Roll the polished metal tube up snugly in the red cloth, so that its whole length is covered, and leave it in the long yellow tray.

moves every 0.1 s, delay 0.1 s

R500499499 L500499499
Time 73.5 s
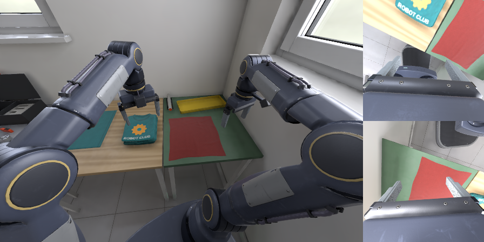C543 R557595349500600500412500453110e559539271 L462585342500600500588500547110e443546269

R500497499 L500497499
R500490498e500491500 L499491498e500491500
R499482498e500482499 L499482498e499482499
R499475498e500477500 L500474498e500477500
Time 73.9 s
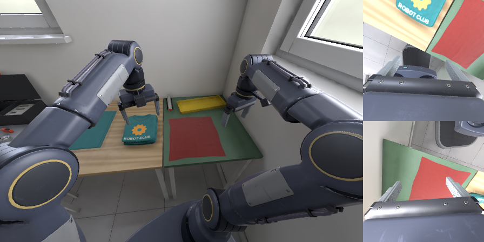C543 R558595349500600500412500453110e559540271 L461585342500600500588500547110e443548269

R499474499e500478501 L500473499e501479502
R500473499e500478501 L500474499e501479501
R500475499e500478500 L499476499e500478501
R500477498e500478500 L499478498e500478500
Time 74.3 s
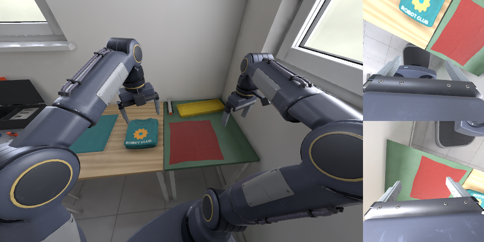C543 R557593349500600500412500453110e559540271 L462583342500600500588500547110e443548270

R499480499e500478500 L499481498e500478499
R499486499e500480500 L500487498e499479498
L500494499
R500499498
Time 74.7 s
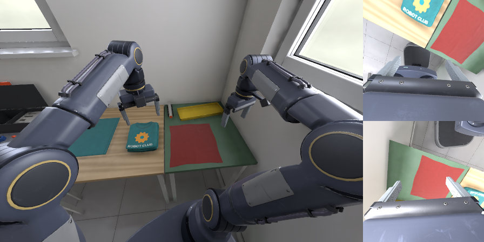C543 R557595349500600500412500453110e559539271 L462585342500600500588500547110e443547269

hold
hold
hold
R489511495500489500490 L486516509505500502493
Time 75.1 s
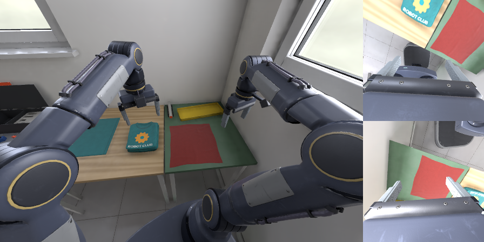C543 R557595349500600500412500453110e559539271 L462585343500600500588500547110e443547269

R478523492500479500481 L473533520509500505487
R473529490501475500500 L466540525510500506500
R473529490501474500471 L466540526511499506484
R474528489500474500500 L467540526511499505500
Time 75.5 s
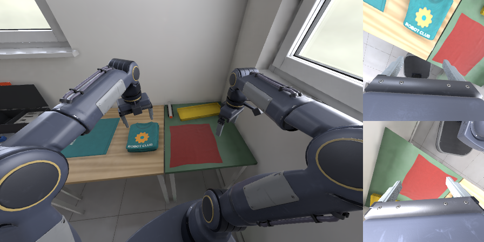C543 R549605347500600500429500430108e560539269 L451598351494599511588501547091e440546268

R473529489500474500471 L466541526512500506493
R474529489500474500500 L466540527512500506500
R474529489500474500489 L467540527511500506493
R474529490500474500500 L466540527511499506500
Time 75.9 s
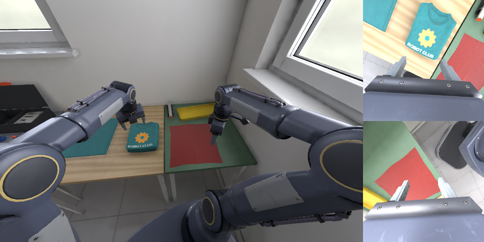C543 R538618342500600500460500408065e561539270 L438615363485595526588500548077e437547270

R474529490500474501491 L467539526511500506493
R474529490501474501500 L467539526512500506500
R474529489501474500490 L467539526512500506494
R473529489500474500500 L466540526511499506500
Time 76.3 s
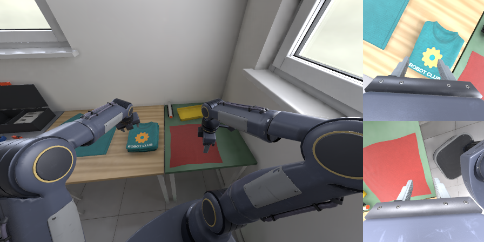C543 R527630339500600500497500400045e562539275 L424632374477589540588500548064e435552276

R473528490500475500490 L467539526511499506493
R474529490500474500500 L467540526512500506500
R476527490500476501500 L470537524511500505500
R485516493500485501500 L481522514507500503500
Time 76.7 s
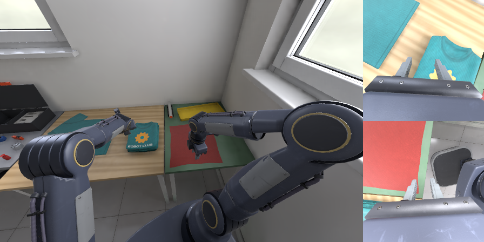C543 R516643335501600500535500406032e560540285 L411649385470579553587500549056e436560286

L493507505
R499499498
R500499499
hold
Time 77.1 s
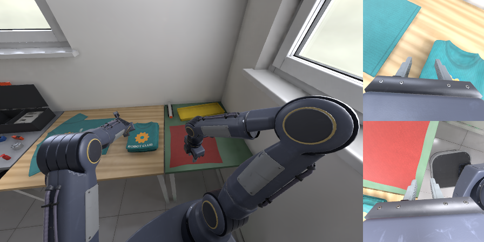C543 R514646334500600500543500410032e558540289 L407653388469577556587500549056e436565290

hold
L499499498
L499498498
hold
hold
